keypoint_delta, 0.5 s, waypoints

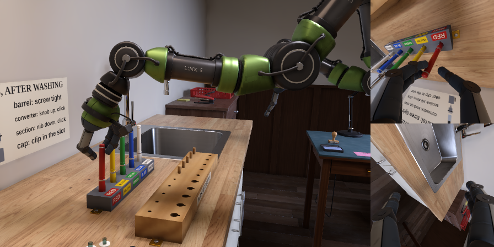R 304 163 1339, -56 70 45, -54 -72 43, 126, tips 0 -75 146, 12 74 147, -12 74 147. L -201 222 744, -17 87 47, -61 28 -74, 23, tips 0 20 145, 12 -16 145, -12 -25 147. Base. Camera 365, 0 20 98, 100 -2 0

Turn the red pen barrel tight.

R500501503500500499500500500i500500500m500500500 L543500560466499391380502394t500500500i500496502m500506499 B500500499
